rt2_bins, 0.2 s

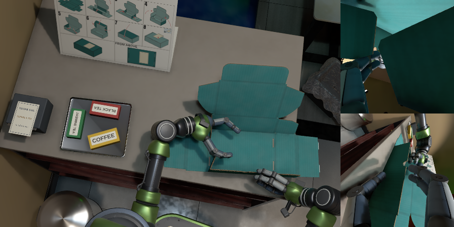R 400 -91 65, 14 93 -34, 16 32 93, 48, tips 0 -33 145, 12 32 147, -12 32 147. L 484 36 78, -8 -97 -21, 100 -6 -8, 74, tips 0 46 145, 12 -45 147, -12 -46 147. Base. Camera 134 137 1365, 28 9 -96, 33 -94 0

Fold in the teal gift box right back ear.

0 123 119 130 128 124 124 163 128 130 128 128 126 128 128 126 128 128 127 134 128 128 128 105 128 128 128 128 128 128 128 128 128 128 128 128
